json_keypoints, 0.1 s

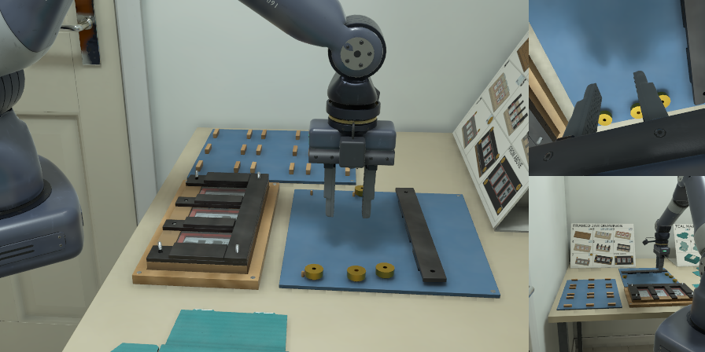R 478 -293 67, -1 1 -100, 82 -58 -1, 38. Base. Camera -37 -962 480, 46 80 -40, 86 -50 -2
{"arm": {"points": [478.8, -294.0, 187.2, 454.0, -276.0, 67.6, 501.6, -309.8, 66.9]}, "base": [0.0, 0.0, 0.000]}

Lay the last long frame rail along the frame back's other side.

{"arm": {"points": [508.2, -336.4, 186.6, 483.6, -319.2, 66.8, 531.7, -352.3, 66.4]}, "base": [-0.1, 0.0, 0.000]}
